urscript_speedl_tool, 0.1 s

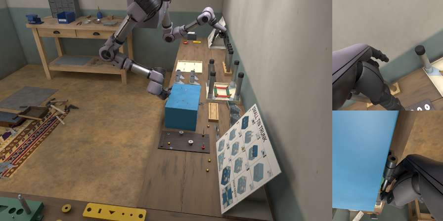R 28 716 1343, 56 -1 83, -23 96 17, 0, tips 16 35 124, 21 55 126, 5 45 62, -12 43 56, -28 40 51. L 408 500 1712, 5 100 0, -100 5 5, 72, tips 15 12 123, 26 -105 124, 5 -44 75, -11 -40 66, -27 -37 60. Base. Camera 1623, 0 55 84, 100 0 0

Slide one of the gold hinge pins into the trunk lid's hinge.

speedl(in_tool([0.019, -0.006, -0.034, 0.00, 0.00, 0.00]), a=5) # right
rq_move(255) # right
set_thumb([0.000, 0.000, 0.000]) # right
set_index([0.000, 0.000, 0.000]) # right
set_middle([0.000, 0.000, 0.000]) # right
set_ring([0.000, 0.000, 0.000]) # right
set_little([0.000, 0.000, 0.000]) # right
speedl(in_tool([0.000, 0.000, 0.000, 0.00, 0.00, 0.00]), a=5) # left
rq_move(66) # left
set_thumb([0.000, 0.000, 0.000]) # left
set_index([0.000, 0.000, 0.000]) # left
set_middle([0.000, 0.000, 0.000]) # left
set_ring([0.000, 0.000, 0.000]) # left
set_little([0.000, 0.000, 0.000]) # left
set_base([0.000, 0.000, 0.00])
